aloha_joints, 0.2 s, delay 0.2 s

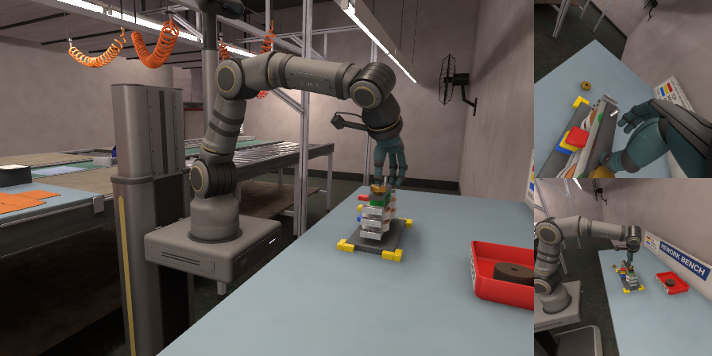R joints 21 17 12 85 34 74 -88, 492 22 120, 0 0 -100, 34 94 0, 44, tips 16 11 104, 18 68 105, 3 67 105. Torso joints 424. Base. Camera 582 -698 258, -45 87 -19, 89 46 0
[0.375, 0.291, 0.215, 1.489, 0.598, 1.297, -1.534, 0.54, 0.016, 0.011, 0.104, 0.018, 0.068, 0.105, 0.003, 0.067, 0.105, 0.424, 0.000, 0.000, 0.000]

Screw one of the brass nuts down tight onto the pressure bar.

[0.426, 0.343, 0.192, 1.418, 0.594, 1.353, -1.587, 0.55, 0.011, 0.010, 0.104, 0.018, 0.068, 0.105, 0.003, 0.067, 0.105, 0.424, 0.000, 0.000, 0.000]
